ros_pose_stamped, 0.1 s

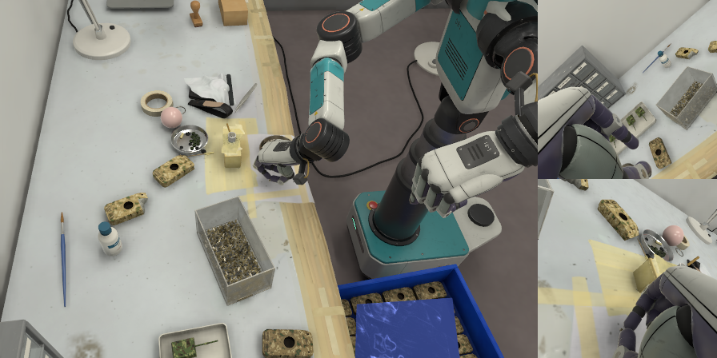R 546 163 775, 0 0 -100, 78 -62 0, 0, tips 18 40 103, 20 53 102, 7 34 77, -9 29 70, -17 31 62. L 397 483 1130, 0 0 -100, -100 0 0, 0, tips 20 -32 122, 21 -63 123, 6 -28 83, -8 -25 78, -19 -28 75. Camera 713 802 1636, -15 -59 -79, -99 15 8
right_pose: {position: {x: 0.5459, y: 0.1629, z: 0.7745}, orientation: {x: -0.900, y: -0.435, z: 0.000, w: 0.001}}
right_gripper: {position: 0.0000}
right_thumb: {thumb_x: 0.0175, thumb_y: 0.0399, thumb_z: 0.1034}
right_index: {index_x: 0.0198, index_y: 0.0527, index_z: 0.1023}
right_middle: {middle_x: 0.0066, middle_y: 0.0336, middle_z: 0.0775}
right_ring: {ring_x: -0.0087, ring_y: 0.0295, ring_z: 0.0701}
right_little: {little_x: -0.0173, little_y: 0.0312, little_z: 0.0621}
left_pose: {position: {x: 0.3966, y: 0.4826, z: 1.1304}, orientation: {x: 0.707, y: -0.707, z: 0.000, w: 0.001}}
left_gripper: {position: 0.0000}
left_thumb: {thumb_x: 0.0200, thumb_y: -0.0316, thumb_z: 0.1225}
left_index: {index_x: 0.0209, index_y: -0.0629, index_z: 0.1228}
left_middle: {middle_x: 0.0057, middle_y: -0.0285, middle_z: 0.0832}
left_ring: {ring_x: -0.0082, ring_y: -0.0253, ring_z: 0.0775}
left_little: {little_x: -0.0187, little_y: -0.0282, little_z: 0.0748}

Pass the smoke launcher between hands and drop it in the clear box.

right_pose: {position: {x: 0.5459, y: 0.1631, z: 0.7742}, orientation: {x: -0.900, y: -0.435, z: 0.000, w: 0.001}}
right_thumb: {thumb_x: 0.0176, thumb_y: 0.0414, thumb_z: 0.1029}
right_index: {index_x: 0.0198, index_y: 0.0509, index_z: 0.1012}
right_middle: {middle_x: 0.0066, middle_y: 0.0338, middle_z: 0.0775}
right_ring: {ring_x: -0.0091, ring_y: 0.0293, ring_z: 0.0688}
right_little: {little_x: -0.0169, little_y: 0.0308, little_z: 0.0625}
left_pose: {position: {x: 0.3968, y: 0.4825, z: 1.1306}, orientation: {x: 0.707, y: -0.707, z: 0.000, w: 0.000}}
left_thumb: {thumb_x: 0.0200, thumb_y: -0.0318, thumb_z: 0.1225}
left_index: {index_x: 0.0208, index_y: -0.0628, index_z: 0.1229}
left_middle: {middle_x: 0.0058, middle_y: -0.0284, middle_z: 0.0831}
left_ring: {ring_x: -0.0081, ring_y: -0.0257, ring_z: 0.0786}
left_little: {little_x: -0.0162, little_y: -0.0283, little_z: 0.0737}
